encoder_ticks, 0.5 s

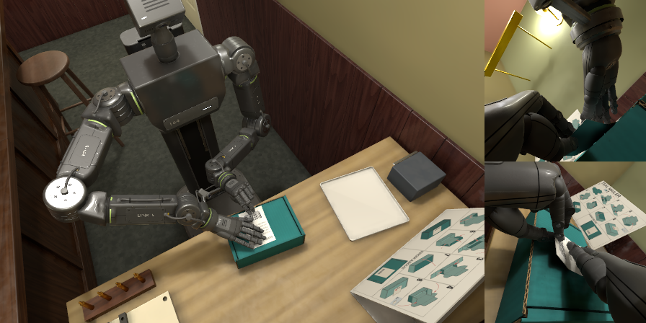R joints 91 42 -114 112 53 -30 40, 496 -52 904, 7 8 -99, 63 77 11, 25, tips 47 87 62, 22 120 81, 4 130 84, -15 122 81, -33 104 72. L joints 6 9 -56 110 -87 -67 75, 470 16 951, 89 20 -41, -42 -4 -91, 0, tips 14 -30 104, 19 -39 104, 5 -41 104, -9 -36 47, -18 -35 43. Torso joints 730. Base. Camera 887 -135 1818, -55 20 -81, 47 88 -10
3082,2522,755,3317,2650,1704,2508,25,47,87,62,22,120,81,4,130,84,-15,122,81,-33,104,72,2113,2152,1407,3305,1056,1281,2905,0,14,-30,104,19,-39,104,5,-41,104,-9,-36,47,-18,-35,43,730,0,0,2048

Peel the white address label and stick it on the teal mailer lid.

3050,2512,754,3293,2623,1718,2512,24,47,88,62,22,120,81,4,127,88,-15,122,81,-33,104,72,2114,2153,1410,3304,1060,1283,2905,0,15,-38,101,18,-37,103,5,-39,103,-9,-36,47,-18,-35,43,729,0,0,2048
